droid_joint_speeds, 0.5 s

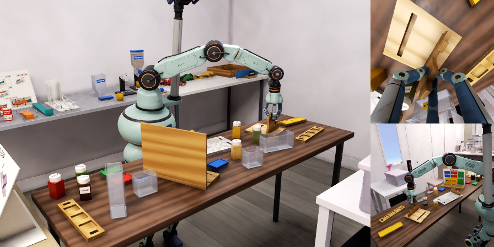R joints -47 57 55 -6 63 36, 443 487 899, 0 0 -100, 98 22 0, 7, tips 0 -16 146, 5 7 144, -8 7 143. Torso joints 282. Base. Camera 1556 -1001 1470, -75 59 -31, 62 78 -2

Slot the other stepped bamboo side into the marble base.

[-0.01, -0.12, 0.01, 0.00, 0.11, -0.01, 1.00, 0.000, 0.000, 0.000, 0.003, -0.004, 0.000, -0.003, -0.002, 0.001, 0.000, 0.000, 0.000, 0.000]
